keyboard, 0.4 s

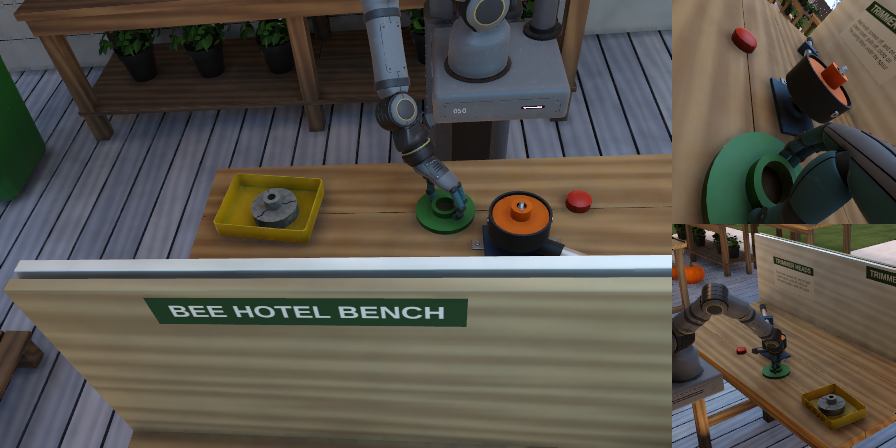R 102 894 831, 0 100 0, 67 -1 -74, 54, tips 13 6 104, 18 73 105, 4 74 105. Base. Camera 918, -10 74 67, 99 13 0

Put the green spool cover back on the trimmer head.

> x21 thumb 0 12 -1 index 0 -8 0 middle 0 -5 0
